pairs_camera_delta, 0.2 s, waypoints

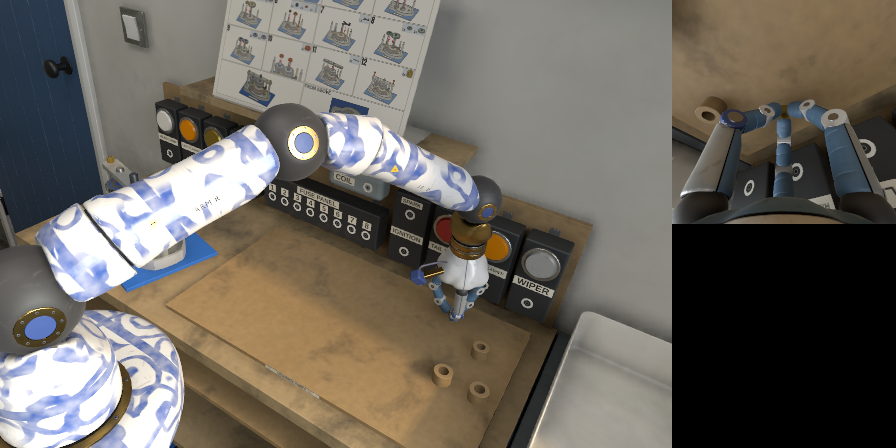R 218 159 964, -1 79 62, 14 -61 78, 9, tips 0 -11 146, 12 6 146, -11 6 146. Base. Camera 685, 7 -83 -55

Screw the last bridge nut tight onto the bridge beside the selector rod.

position x=-23 y=-14 z=-23 rotation rx=+0.0 ry=-0.4 rz=-0.2 grip=-9 thumb thumb_x=+0 thumb_y=+6 thumb_z=-3 index index_x=-8 index_y=-4 index_z=-4 middle middle_x=+7 middle_y=-4 middle_z=-4
